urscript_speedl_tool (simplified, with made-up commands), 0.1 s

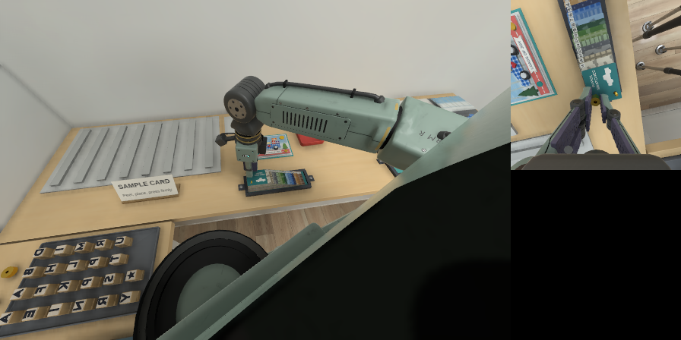R -17 446 308, 0 100 0, -12 0 -99, 13. Base. Head -33 55. Camera 1323, 0 82 57, 100 0 0

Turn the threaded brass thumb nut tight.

speedl(in_tool([0.000, 0.000, 0.000, 0.04, -0.02, -1.29]), a=5)
rq_move(195)
set_base([0.000, 0.000, 0.00])
set_head([0.00, 0.00])
